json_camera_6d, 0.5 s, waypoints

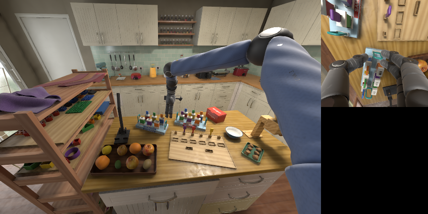R 74 58 860, -2 88 47, -23 45 -86, 32, tips 0 -28 177, 15 26 178, -15 27 179. Base. Head -5 30. Camera 640, 0 -87 -50
{"arm": {"position": [0.074, 0.058, 0.860], "rotation": [0.974, 0.122, -0.193, -0.228, 0.454, -0.861], "gripper": 0.032, "thumb": [0.000, -0.028, 0.177], "index": [0.015, 0.026, 0.178], "middle": [-0.015, 0.027, 0.179]}, "base": [0.000, 0.000, 0.000], "head": [-0.090, 0.515]}

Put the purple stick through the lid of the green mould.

{"arm": {"position": [0.187, 0.116, 0.813], "rotation": [0.985, 0.074, -0.153, -0.170, 0.485, -0.858], "gripper": 0.032, "thumb": [0.000, -0.028, 0.177], "index": [0.015, 0.027, 0.178], "middle": [-0.015, 0.027, 0.179]}, "base": [0.000, 0.000, 0.001], "head": [-0.088, 0.515]}
